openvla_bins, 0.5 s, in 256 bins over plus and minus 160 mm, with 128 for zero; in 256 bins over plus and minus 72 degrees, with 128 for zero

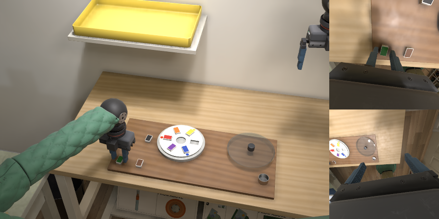R 454 -129 1185, 3 74 67, 100 3 -7, 110. L -154 163 1405, 2 74 67, 93 23 -29, 33. Camera 1096, -2 -74 -67

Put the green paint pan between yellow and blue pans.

128 128 128 128 128 128 255 128 131 130 129 128 128 40
